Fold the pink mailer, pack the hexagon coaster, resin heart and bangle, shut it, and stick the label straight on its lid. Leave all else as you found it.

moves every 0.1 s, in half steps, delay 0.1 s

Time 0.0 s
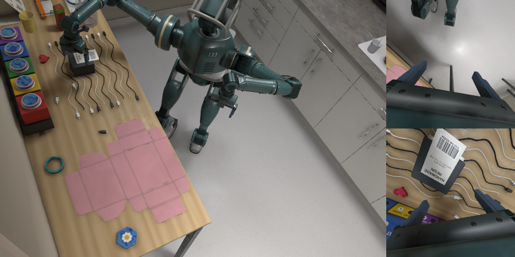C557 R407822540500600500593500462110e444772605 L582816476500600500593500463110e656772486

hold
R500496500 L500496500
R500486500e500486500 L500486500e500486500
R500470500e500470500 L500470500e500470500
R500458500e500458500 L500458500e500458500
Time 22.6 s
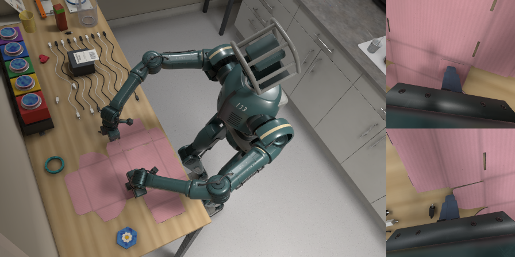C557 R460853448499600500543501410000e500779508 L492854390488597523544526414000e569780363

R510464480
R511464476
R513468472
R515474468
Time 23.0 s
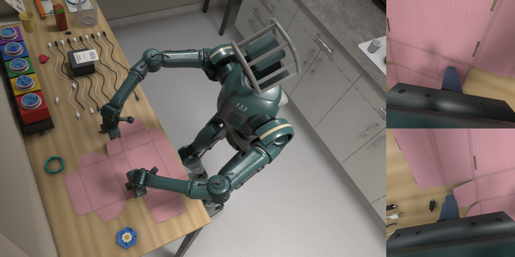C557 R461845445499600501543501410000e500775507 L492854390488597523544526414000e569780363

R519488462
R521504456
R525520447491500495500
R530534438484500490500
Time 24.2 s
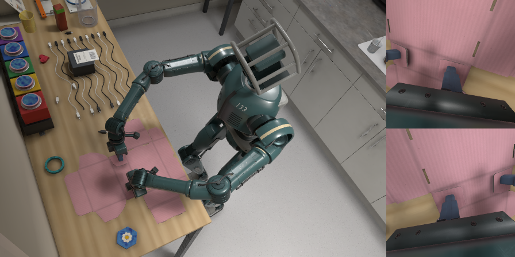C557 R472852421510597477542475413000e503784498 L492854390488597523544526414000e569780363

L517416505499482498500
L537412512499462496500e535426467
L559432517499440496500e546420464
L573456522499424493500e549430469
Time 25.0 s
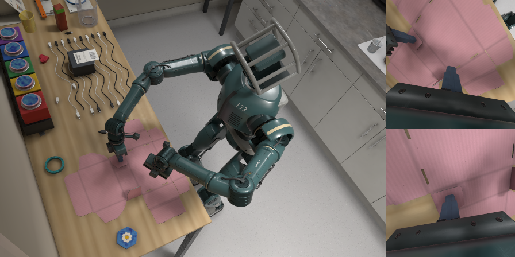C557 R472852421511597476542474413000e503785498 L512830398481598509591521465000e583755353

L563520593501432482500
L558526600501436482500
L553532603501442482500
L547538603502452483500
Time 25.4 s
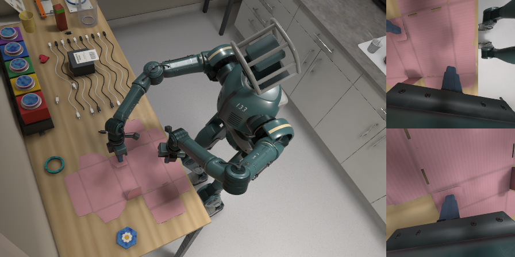C557 R472852420511597476542474413000e503785498 L527833417490600501598509515000e575749362

L538544597503462488500
L529550589502476493500e446520568
L520550574502488496500
L510542555502494496500
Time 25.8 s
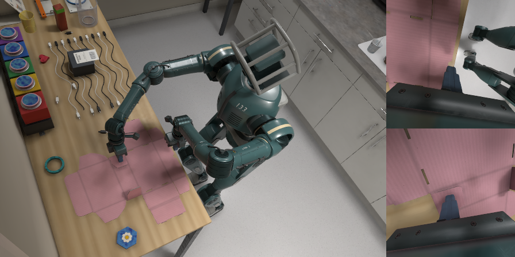C557 R472852420511597476542474413000e503785498 L536842438500600500591500542000e562752376

L504528535
L502512516
hold
hold
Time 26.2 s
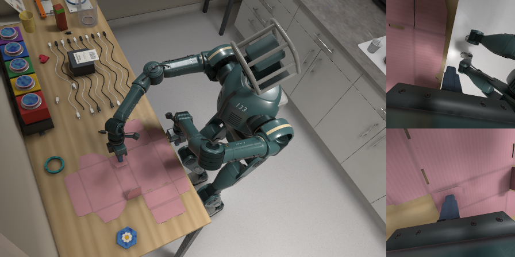C557 R472852420511597476542474413000e503785498 L538849446501600501590498544000e558756384

hold
hold
R499474498500498500540
R498438494502502499540
R499416496505522496540
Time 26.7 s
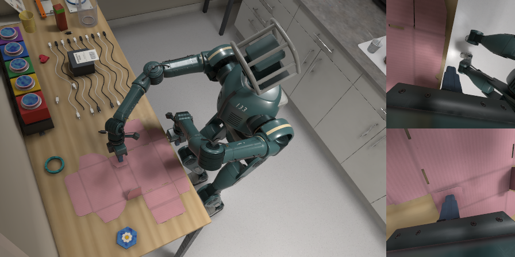C557 R473851420511597476542474413000e502784498 L538849446501600501590498544000e558756383

R510424503508546491540 L500500500
R517450509513570487540e494456518
R521478514516584485540
R523494513518592484536
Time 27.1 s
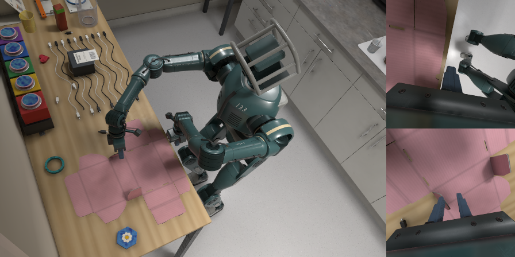C557 R474836420510597478512477403034e501775500 L538849446501600501590498544000e558756383

R523506513515592483500
R517530509515592486500
R512554506515590486500 L500504500
R507566502511578489500 L495516497500498500500
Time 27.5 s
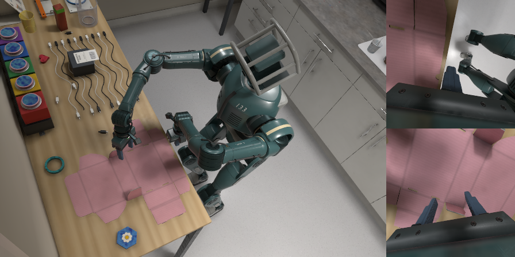C557 R479837423508598482445489417070e501772502 L538849446501600501590498544000e558756383

R504562502509562493500 L488528494500496500500
R503550500506542495500 L489530496500496500500
R503538500503524498500 L493526498
R500534500502510499500 L497522500
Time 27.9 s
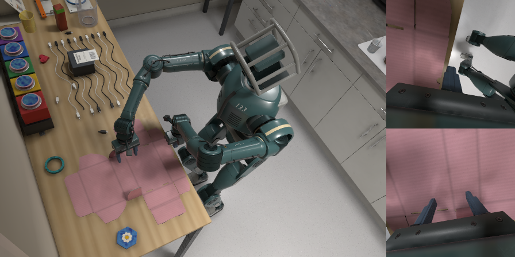C557 R480850423508598484413499450070e501777500 L536853445501600501589498546000e557759384

R500530500 L499518498
R500520500 L499512498
R501520502500500497500
hold
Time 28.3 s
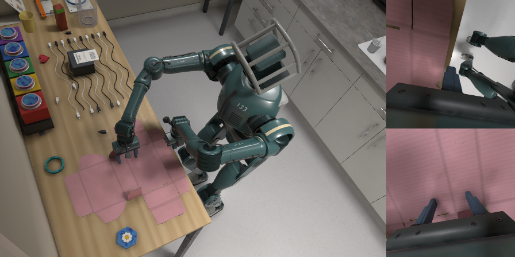C557 R480853423506598484411498455069e502779499 L536856445501600501589499546000e556761384

hold
L493506495
L490502490
L486500488
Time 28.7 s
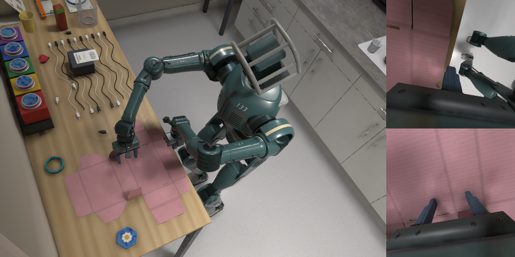C557 R480853423506598483411498455070e501779500 L536856445501600501589499546000e556761384

L487500490
L491500495
hold
L492492496498500504500
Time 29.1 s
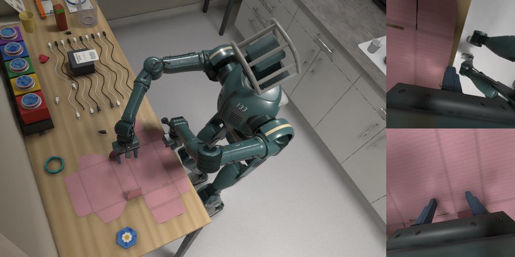C557 R480853423506598483411498455070e502779500 L534856444502600501589498546000e556761383

L491482495
R501520502 L488470494498500504500
L484464492
L480460490
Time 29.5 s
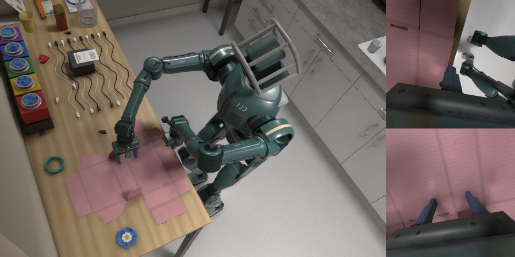C557 R480853423507598483411498455070e502780499 L534853444500600500589499546000e557759383

L475462487
L469464486
L464468483
L461476482497500510500e506476501
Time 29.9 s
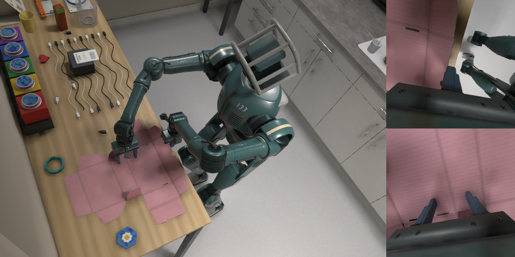C557 R480853423507598483411499455070e502780499 L531845442501600500589499546000e559755381

L460484481492500516500e503472508
L457496478489500521500
L454510477487500525500
L456512476482500532500
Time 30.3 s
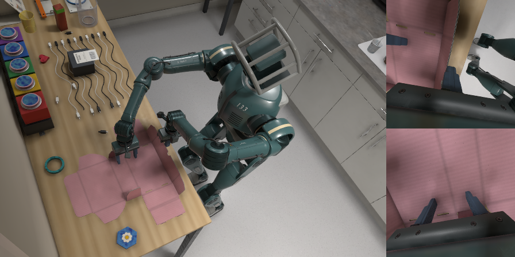C557 R479853423506598483411498455070e502779499 L524841439492600496589509545000e560751382

L457506475476500541500
L455506475474500548500
L455512475474498548500
L459520476476498544500
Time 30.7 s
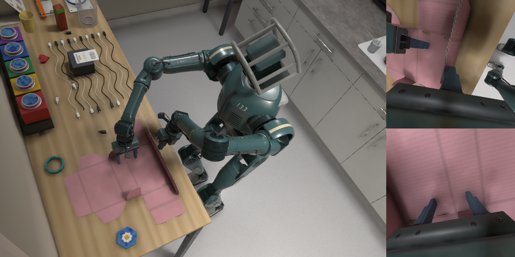C557 R479853423506598483411498455070e502779499 L516843435464592482582540542000e558746389

L463524478480500536500e479534529
L463520478485500527500e484548505
L463514478490500520500e490548490
L472506484494500512500e495528491
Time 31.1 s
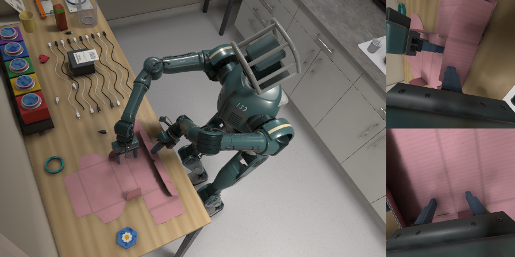C557 R479853423506598483411498455070e502779499 L509847431442576470567565535000e554752395

hold
hold
hold
hold
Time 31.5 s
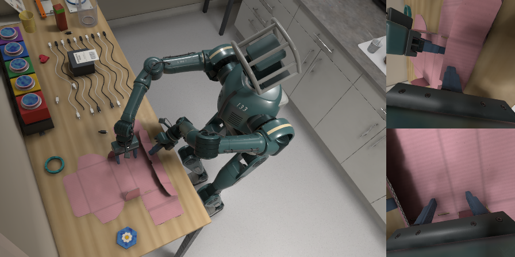C557 R479853423506598483410498456070e502779499 L507847430438573469565569533000e554756394

hold
hold
hold
hold
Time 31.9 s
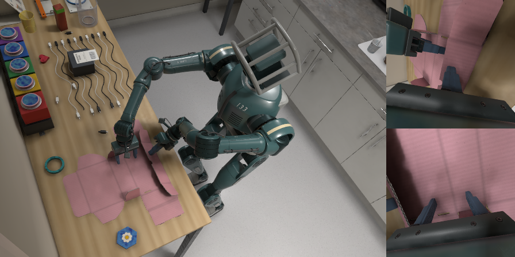C557 R479853423506598483410498456070e502779499 L507848430439573469565569533000e554756394

R508520504503498498476 L510480503504500492540
L536460507511500481540
L562452492522502473540
R505520503502498496500 L578452467531504468540
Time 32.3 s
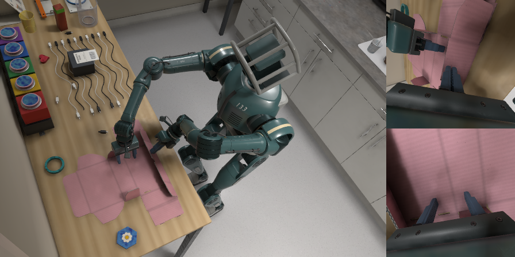C557 R479853423506598483410498456059e502779499 L511843431444578472569563535007e556751391

L589454445537504466540
R505516503 L596460435541506465540e624468367
R505488503 L600472429542506469540
R508452504 L600484429540508474533
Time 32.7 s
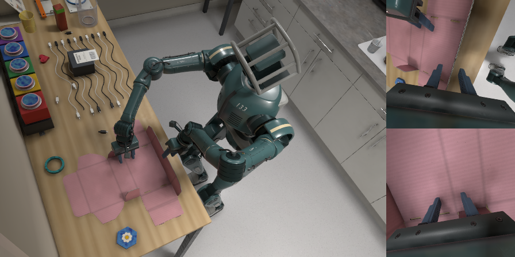C557 R479853423507598483411498455048e502779499 L529834420465593495583534545043e575742365

R504408502 L598494433538508480500e661552397
R513392507499500498500 L590500440534508486500e658570419
R544414521493500498500 L571504452527506489500e627562451
R580448537488500497500 L551502465518504491500e591548474
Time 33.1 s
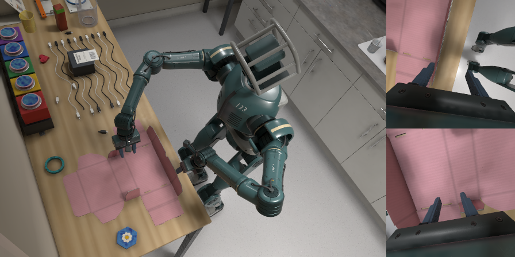C557 R481837424508598484411500455046e501771503 L549832405479595522588508546076e608752342

R598474547485502494500 L526500482509504495500
R604490548485502494500e499488582 L508502494503502498500
R595508543485502494500e502500567 L502502499
R578526535488500494500e502510552
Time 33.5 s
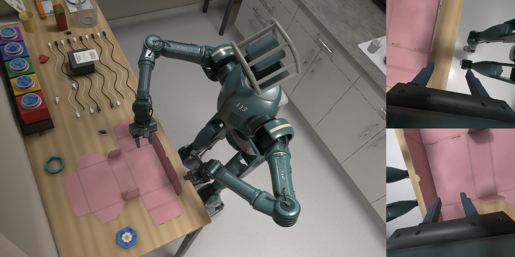C557 R501830432510596473410497456046e500765520 L555832400484594531590501545076e621758338

R543550519492500496500
R514566505
R500566500
R496560498
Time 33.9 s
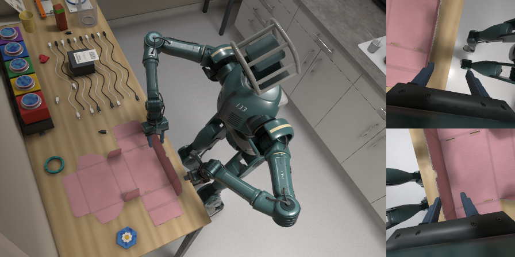C557 R512838436512594467410496457047e500769527 L556832400484594531589500545076e621759338

R496534498
R500512500
hold
hold
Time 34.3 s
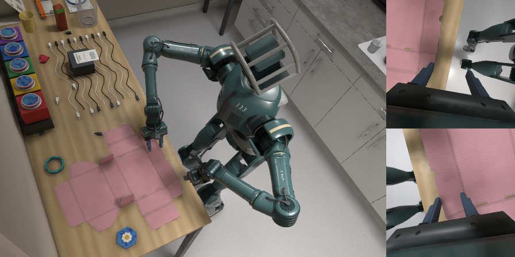C557 R511846436512594467410497456046e500773526 L555832400484594531589500545076e621759338

R496502498500500500460
R495500497500500500460
R495500497500500500460
R499500498500500500463
